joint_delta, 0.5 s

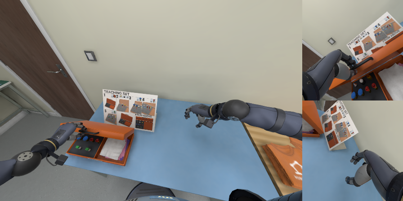R joints 81 80 -94 135 59 -50 36, 420 -242 284, 0 -1 -100, 88 48 0, 51, tips 15 13 124, 24 80 125, 6 80 125, -10 40 66, -22 39 59. L joints 61 100 -105 132 -38 -25 114, 409 352 242, 43 -9 -90, -88 20 -44, 4, tips 15 -37 124, 24 -56 126, 6 -56 126, -10 -43 56, -22 -42 51. Torso joints 839. Base. Head -3 46. Camera 132 -3 752, 69 -4 -72, -5 -100 0

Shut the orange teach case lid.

R500503500503499501500501t500500500i500500500m500500500r500500500l500500500 L516507347477177398742496t500491498i499505498m500504498r500500500l500500500 B500500500
